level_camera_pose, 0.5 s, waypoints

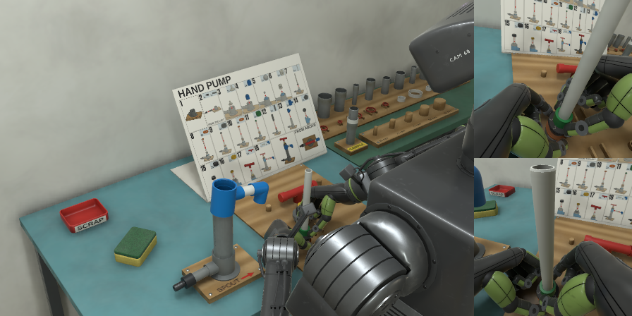R 155 850 1060, -46 82 -34, -59 1 81, 12, tips 15 27 124, 15 63 126, 6 44 74, -10 40 66, -22 39 59. L 148 883 1053, 61 65 45, 59 1 -81, 19, tips 16 -23 124, 15 -69 125, 7 -44 65, -10 -42 58, -22 -41 52. Base. Camera 902, 0 53 85, 100 0 0
R539713515454582466441501581012t500500500i500500500m500500500r500500500l500500500 L537721513561565545559501419019t500500500i500500500m500500500r500500500l500500500 B500500500

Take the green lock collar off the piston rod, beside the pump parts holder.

R539711515454582466441501581000t502522494i503484494m500500495r500500494l502500496 L537721513561565545559501419004t500493499i501506498l501501500
